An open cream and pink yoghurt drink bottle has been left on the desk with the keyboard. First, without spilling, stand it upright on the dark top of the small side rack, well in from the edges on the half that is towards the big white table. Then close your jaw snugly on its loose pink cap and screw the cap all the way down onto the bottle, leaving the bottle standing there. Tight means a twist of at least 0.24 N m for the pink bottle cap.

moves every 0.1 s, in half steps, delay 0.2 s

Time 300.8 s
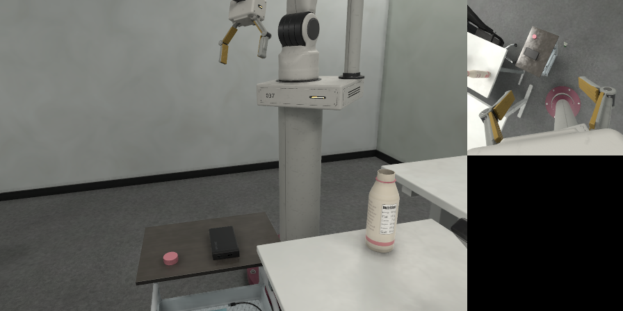C519 R505509498482593469428509569144

hold
R505502493500498500500
R512508481501496502500
R527516459503482505500
R542526436507462512500
R551530421512434521500
R554532418516412528500
R550528422519396533500
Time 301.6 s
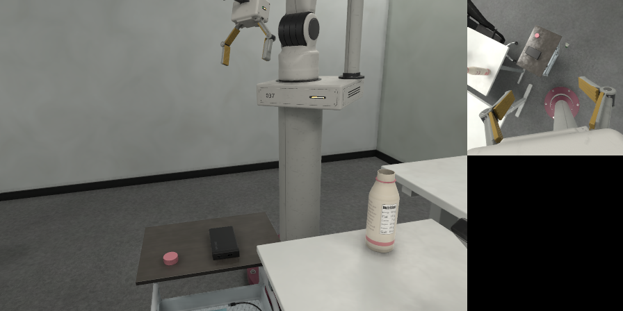C519 R508511493482593469423507564144

R546526432520388535500
R541522439518386536500
R537520444518384536500
R534520448518386536500
R534520448518386536460
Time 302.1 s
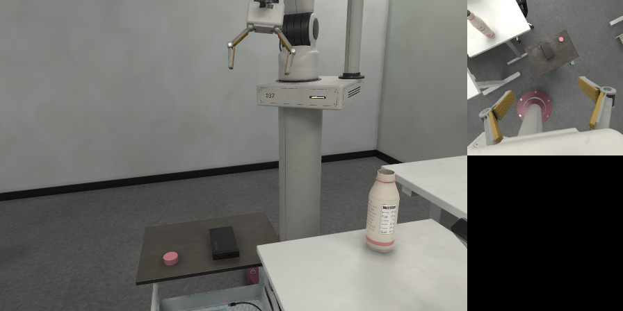C519 R517516479483594470402483503144

R534520448518386536460
R533520450518386536460
R533520450518386536500
R533520450519386537460
R533520450519386537476
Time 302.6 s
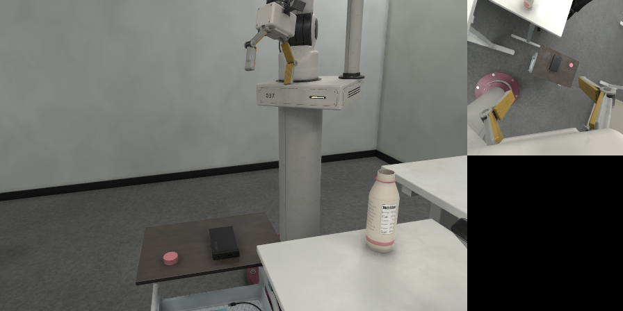C519 R524520469484594469435466432143

R532518449519386537500
R533518450518386536500
R532518449518386536500
R533520450518386536500
R532520449517386537500
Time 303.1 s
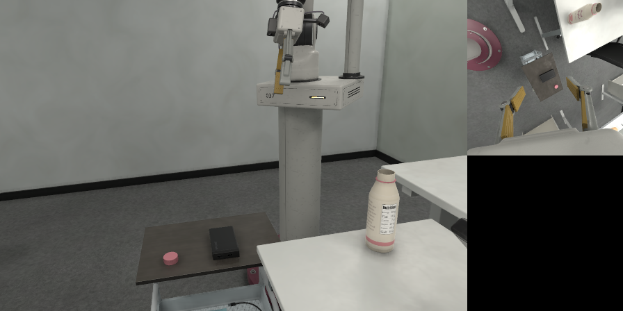C519 R530524459484594469510470405101

R533520450517386537500
R532520449517384537500
R533520450518386538500
R532520449518384538500
R533520450516386539500
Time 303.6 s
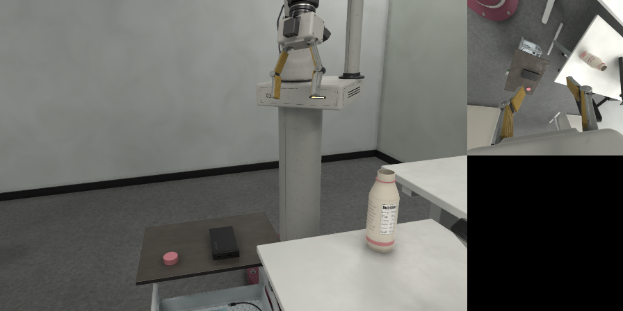C519 R536528449485594469578492438100

R532520449517386537500
R532520449515386538500
R532518449517386537500
R532518449515384538500
R532518449516386539500
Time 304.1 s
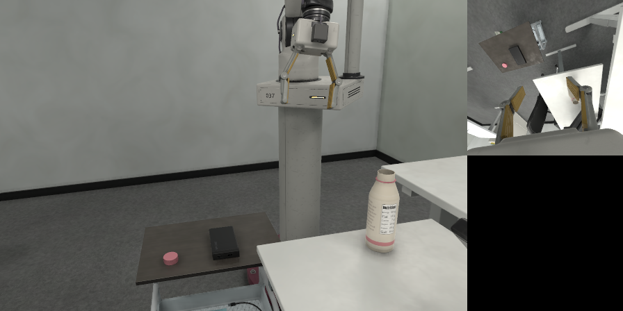C519 R543532439485594468598519511100

R533520450516386539500
R532520451516386539500
R532518451516386539500
R531518450513386539500
R532520449514386540500
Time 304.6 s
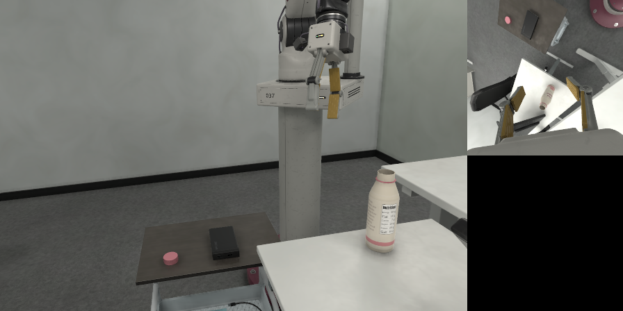C519 R549535430486594468554535576100

R532520449513384539500
R534520448514386540500
R532518449513388539500
R535520445513390539500
R539522440513390539500
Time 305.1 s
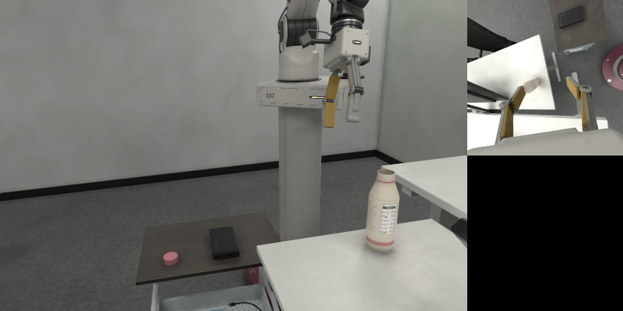C519 R555539420487593466476530592100

R545526430512396537500
R552530419511406535500
R552532419507424528500
R545528430504450519500
R532520451502472511500
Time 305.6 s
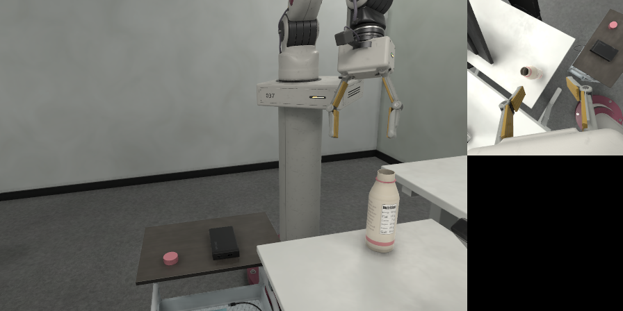C519 R562543409487593466420511559100

R518510471
R508504486500496500500
hold
hold
hold
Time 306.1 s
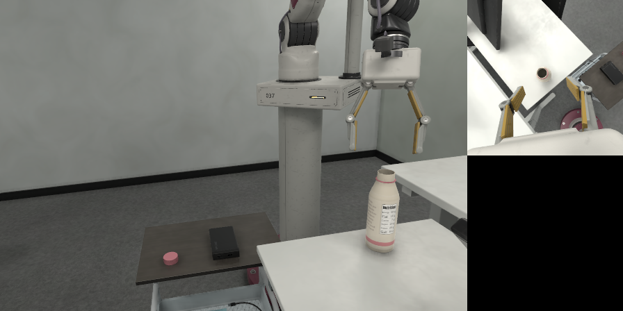C519 R569548398487593465406499533101

R498514497
R497528490
R493556481
R490578471
R488596463
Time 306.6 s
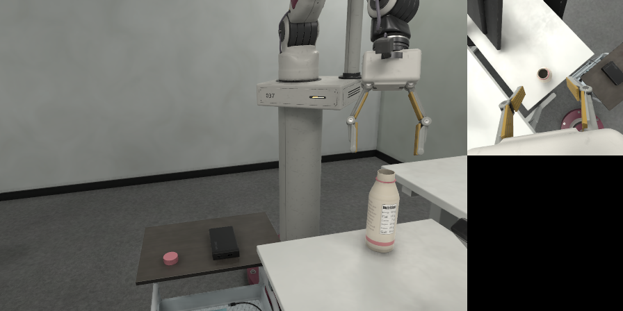C519 R569549397488593465406500533100

R488604460
R488596463
R491582468
R492562475
R496546481
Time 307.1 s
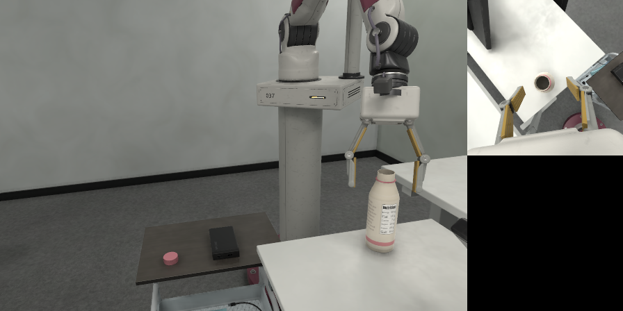C519 R567566391488593465406500533101

R496528489
R499514494
hold
R499502498498500501460
R500500500500500500460
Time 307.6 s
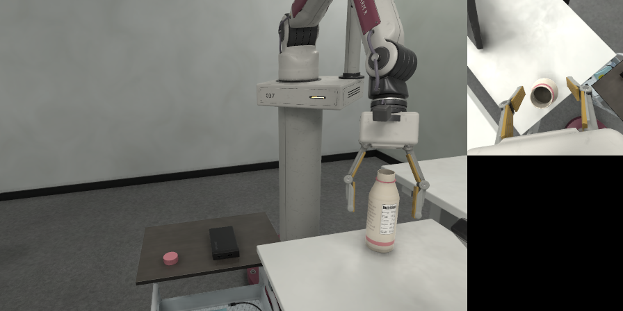C519 R566575387488593465406500533101

R500500500500500500460
hold
hold
R500500500500500500463
hold
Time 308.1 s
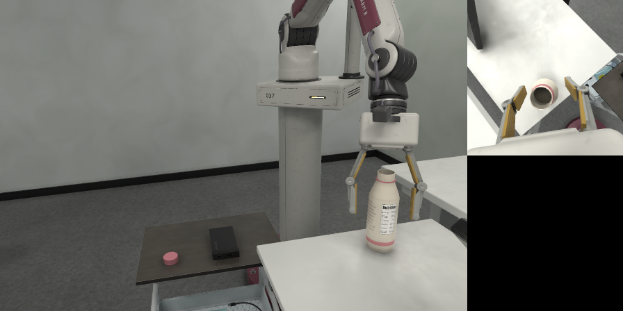C519 R566575387488593465406500533093

hold
hold
hold
hold
hold
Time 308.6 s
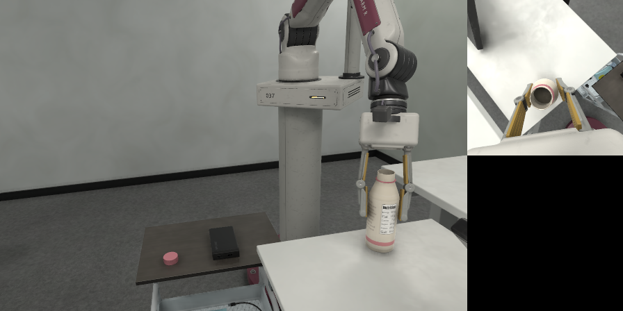C519 R566575387488593465406500533050

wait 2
R498486501
R495472503
R482452508
R465442516500502500500
R437448530500504500500
R410460541500508500500
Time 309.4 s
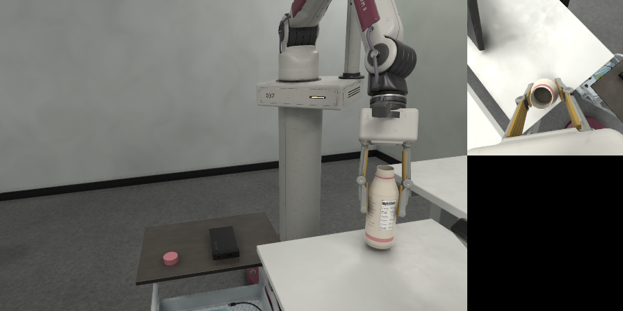C519 R566572387488593465406500533050

R390478553500514500500
R375488559500520500500
R370496562501526502500
R365496563501528502500
R366498564501530502500
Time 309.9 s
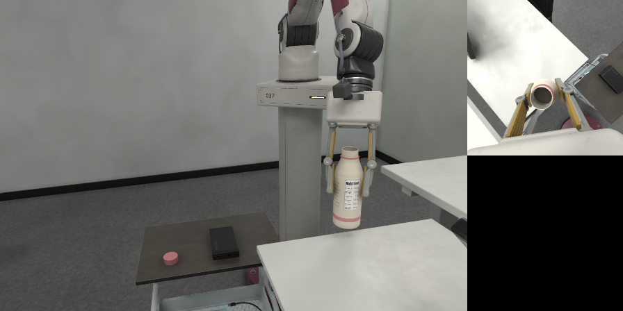C519 R551566394486593465407500538050

R366498564500532500500
R366498564500532500500
R366498564500532500500
R364498565501532502500
R364498565501532502500
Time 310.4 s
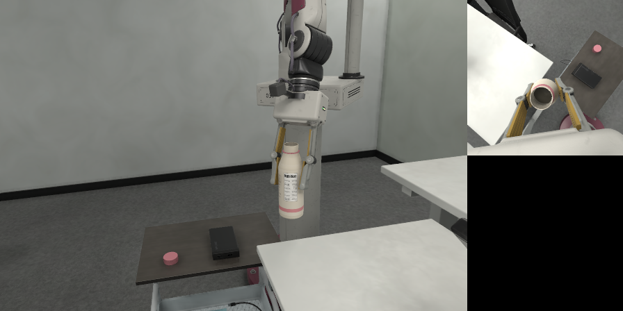C519 R523565407479593469417500556050

R364498565501532502500
R365498563500532500500
R366502564500530500500
R368508563500530500500
R370520562501530502500
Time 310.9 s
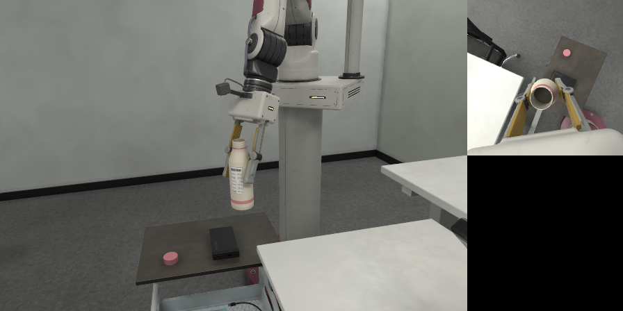C519 R499565418473593473430500571050

R375534559501528502500
R387556552501524502500
R402574546500520500500
R423594535
R443604526500508500500
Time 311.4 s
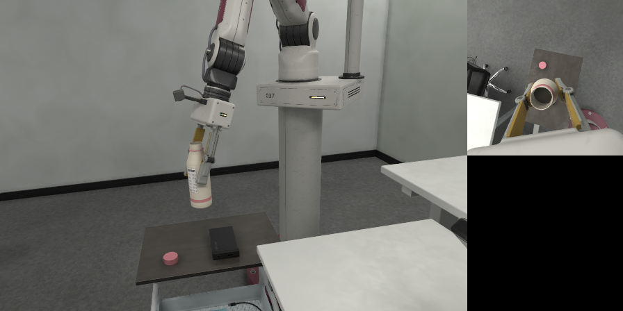C519 R472570431468593480446500584050

R465600516
R480586509
R491564505
R498544501
R502526499
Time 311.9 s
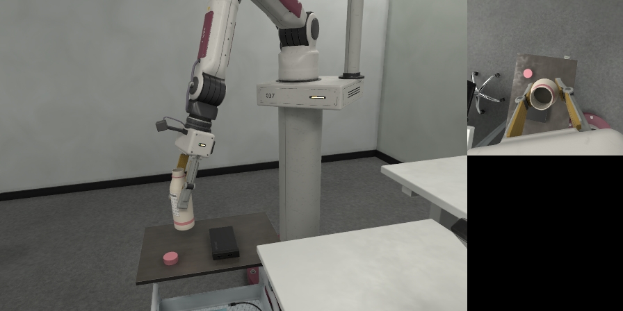C519 R460587437467593482452500588050

hold
hold
hold
hold
R500502500
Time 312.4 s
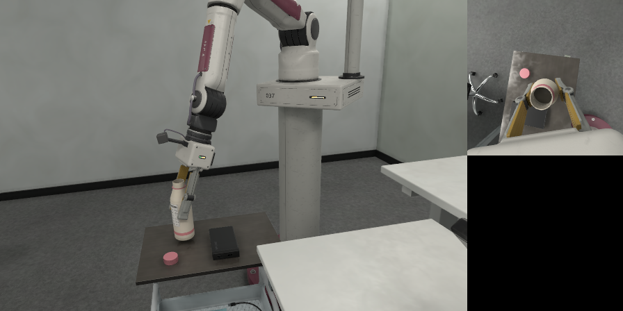C519 R460595437467593482452500587050

R500506500
R500510500
R500512500
R501514502
R500514500
R501514502
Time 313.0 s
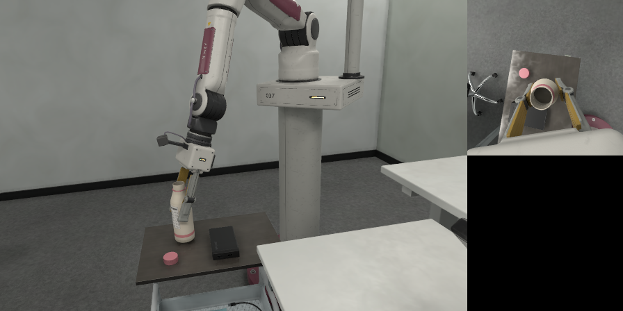C519 R460596437467593482452500588050

R500514500
R500498500
R501498502
hold
hold
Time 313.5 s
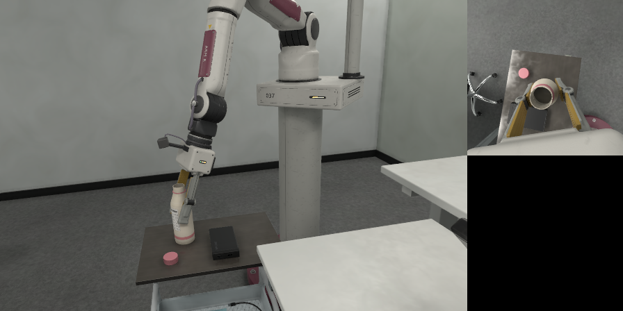C519 R460598437467593482452500588050

hold
hold
R500500500500500500528
hold
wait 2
R501502502
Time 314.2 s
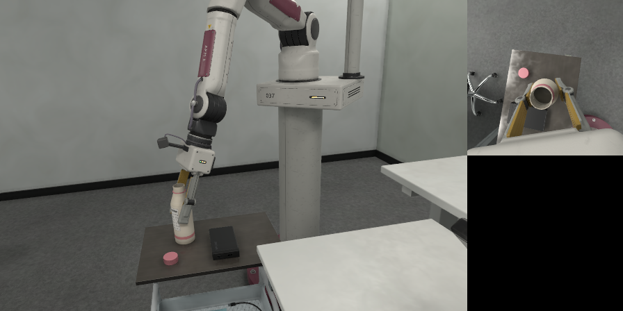C519 R460598437467593482452500587056

hold
hold
R500500500
hold
hold
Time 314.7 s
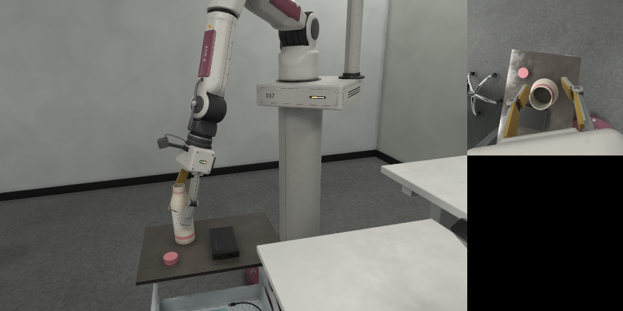C519 R460598437467593482452500588079

hold
R503488501
R506472503
R513442506500502500500
R518420510500504500500
R519412509502510499500
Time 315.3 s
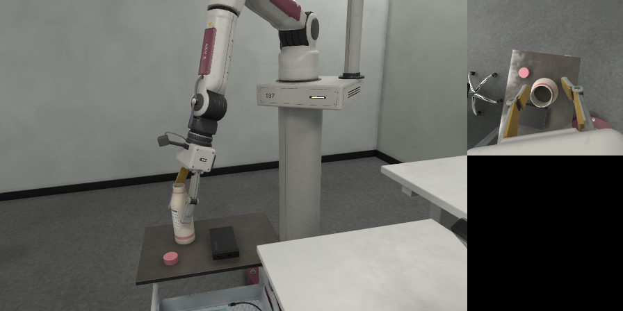C519 R460596437467593482451500587079

R518414508501516497500
R516420504501522495500
R510424494501526495500
R505428476501530495500
R493442453501536495500
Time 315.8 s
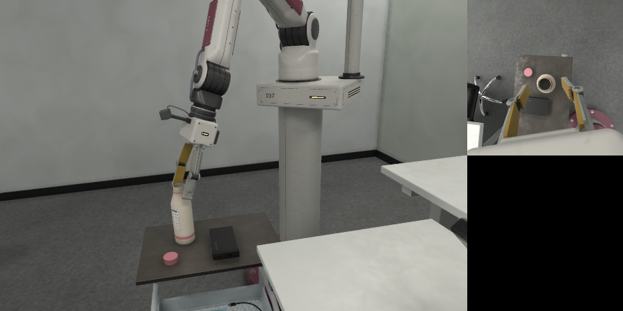C519 R463579438467593484459501591079

R482458429501540495485
R474482416502542496500
R468504410502544496476
R472530417502544499500
R473554430500542500500
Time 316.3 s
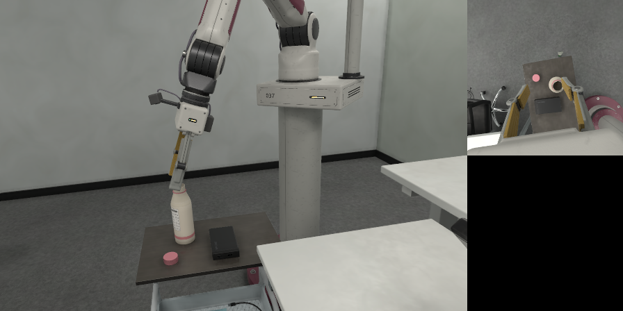C519 R461570428467594494483500599079

R480582449499542503500
R485604467499540503500
R492616482499534503500
R495618491499522503500
R498600497
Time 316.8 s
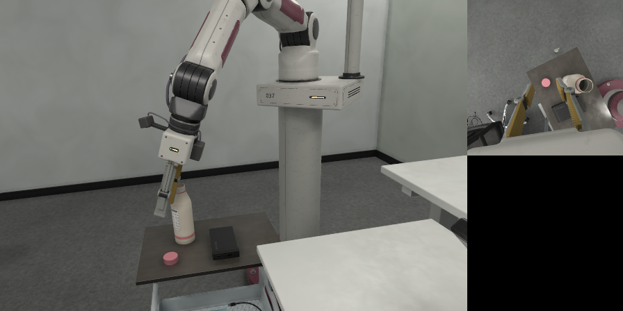C519 R457580416467594504509499600055

R500578500
R500550500
R500526500498500501500
hold
hold
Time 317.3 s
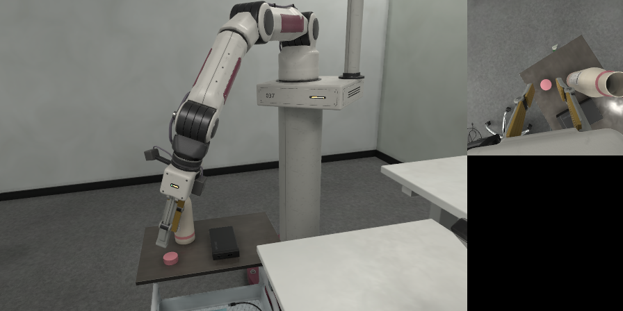C519 R456600416467594507519499598055

hold
R500516500
R500532500
R500554500
R500562500
R499560498
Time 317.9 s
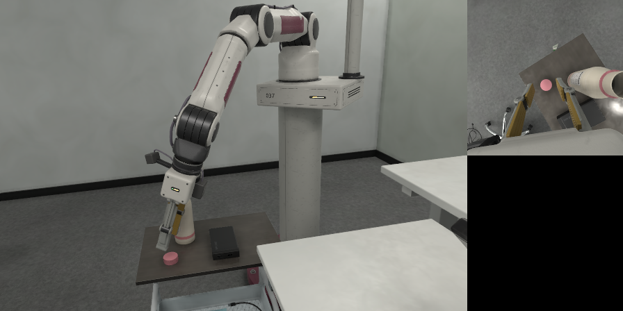C519 R456601416466594507519500598055

R500548500
R500530500
hold
hold
R500502500500500500460
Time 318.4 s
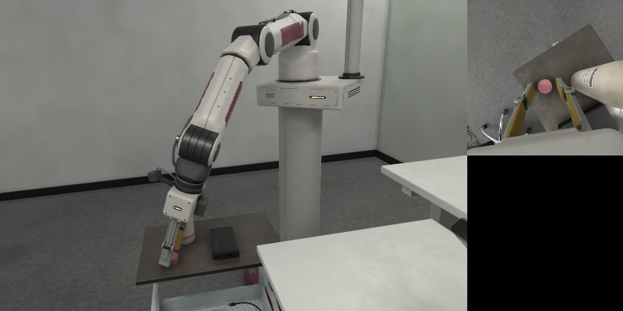C519 R456612416466594507519500598055

R500500500500500500460
R500500500500500500460
R500500500500500500460
R500500500500500500490
R500500500500500500490
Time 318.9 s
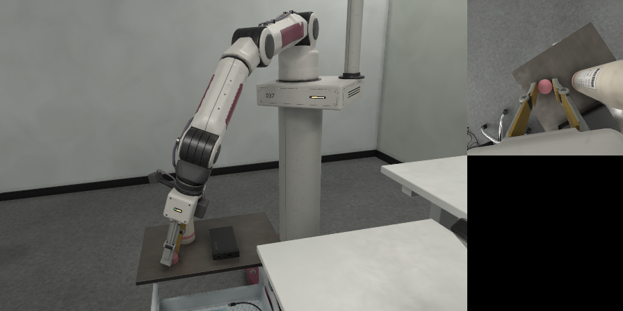C519 R456613416466594507519500598033

R500500500500500500490
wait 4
R499486503
R500470504
R501440509500496500500
R502416511500490500500
R504406514500476500500
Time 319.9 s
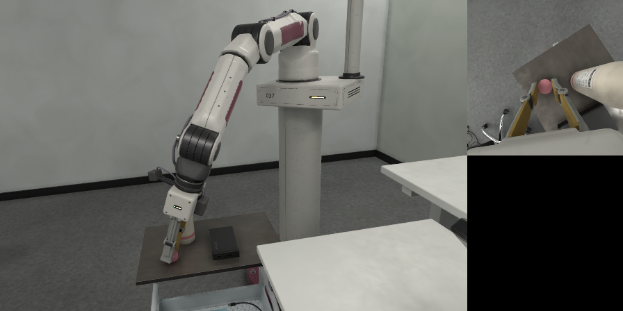C519 R456611416466594506519500598033

R504408514502464499500
R505418513502456499500
R503426510502452499500
R503428510502452499500
R503430510500450500500
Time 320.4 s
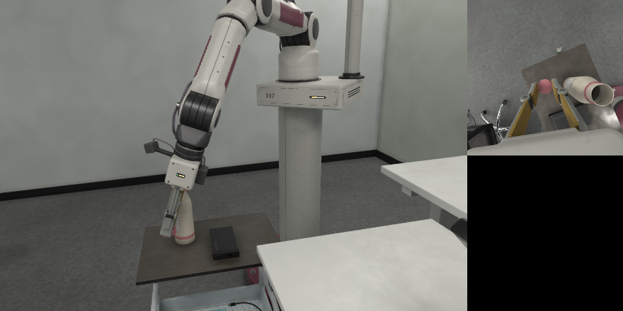C519 R456594418465594500500500600033

R504430511500450500500
R504432514500450500500
R505434520502450499500
R507438528502450499500
R511446538502450499500
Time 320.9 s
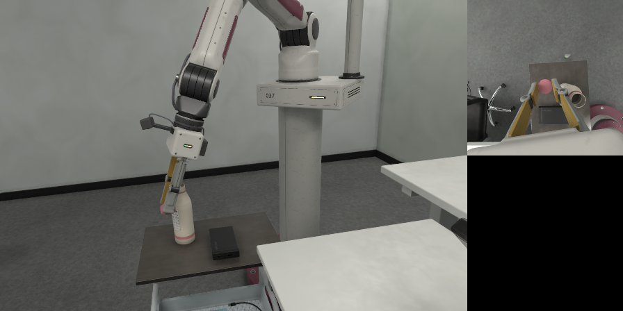C519 R457580420467594488466500594033

R512454549500452500500
R516466563499456498500
R518478575499462498500
R517492573
R515500561502486499500
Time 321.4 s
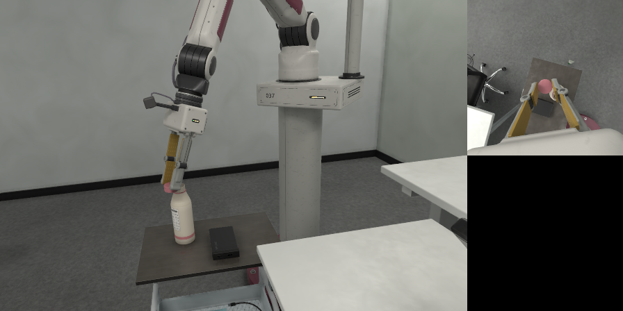C519 R459571429473594479438500579033

R509502539
hold
R501500506
hold
hold
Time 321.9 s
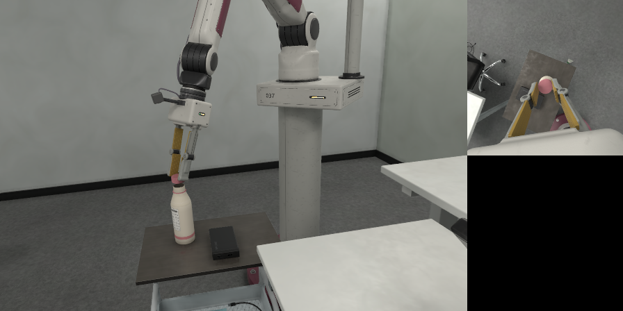C519 R462570438475594477432500573033

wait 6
R500502500
R497506499
R497510499
R497512499
R500514500
R500516500
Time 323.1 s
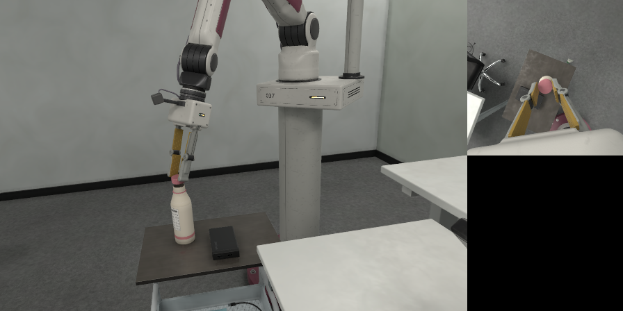C519 R461571438475594477432500573033

R500518500
R500516500
R500516500
R500514500
R500516500
